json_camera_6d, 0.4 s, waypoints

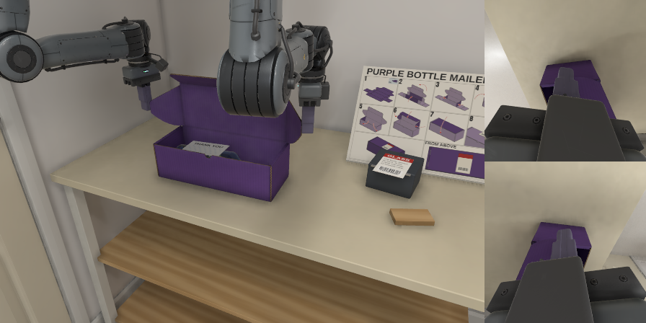R 163 -84 933, 4 88 47, -11 47 -88, 0. L -288 -168 1121, 3 88 47, 69 -36 63, 0. Base. Camera 567, -3 -88 -47
{"right": {"position": [0.163, -0.084, 0.933], "rotation": [0.993, 0.017, -0.114, -0.108, 0.471, -0.875], "gripper": 0.000}, "left": {"position": [-0.288, -0.168, 1.121], "rotation": [-0.726, -0.306, 0.615, 0.687, -0.356, 0.634], "gripper": 0.000}, "base": [0.000, 0.000, 0.000]}

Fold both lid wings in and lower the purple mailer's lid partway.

{"right": {"position": [0.144, -0.083, 0.933], "rotation": [0.996, 0.013, -0.091, -0.086, 0.476, -0.875], "gripper": 0.000}, "left": {"position": [-0.278, -0.162, 1.109], "rotation": [-0.711, -0.313, 0.630, 0.703, -0.350, 0.620], "gripper": 0.001}, "base": [0.000, 0.000, 0.000]}
